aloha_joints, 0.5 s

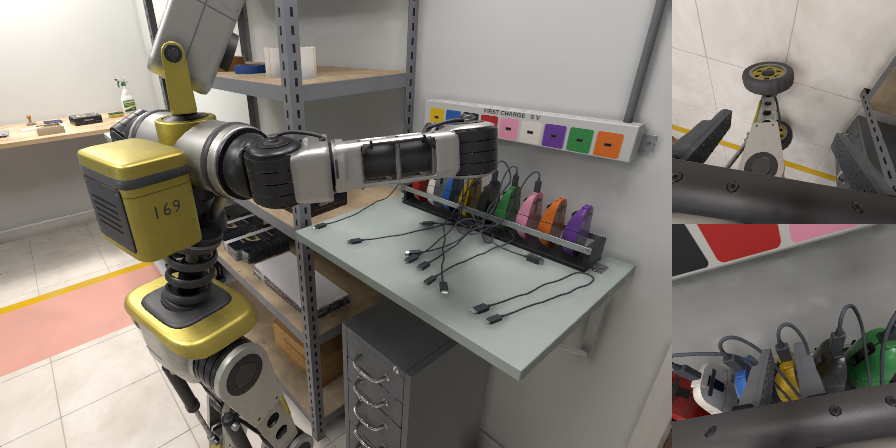R joints 95 46 -105 89 -144 54 79, 666 -285 1074, 83 -17 -53, -21 -98 0, 23. L joints 23 40 -109 46 -42 27 -134, 145 336 523, -23 -31 -92, 96 -24 -16, 110. Torso joints 468. Base. Camera -333 -665 1408, 68 59 -43, 64 -77 -3
[0.406, 0.704, -1.901, 0.801, -0.734, 0.475, -2.331, 1.00, 1.664, 0.807, -1.825, 1.554, -2.512, 0.941, 1.385, 0.21, 0.468, 0.000, 0.000, 0.000]

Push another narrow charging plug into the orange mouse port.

[0.405, 0.703, -1.900, 0.798, -0.734, 0.476, -2.333, 1.00, 1.709, 0.882, -1.809, 1.704, -2.438, 1.038, 1.353, 0.21, 0.468, 0.000, 0.000, 0.000]
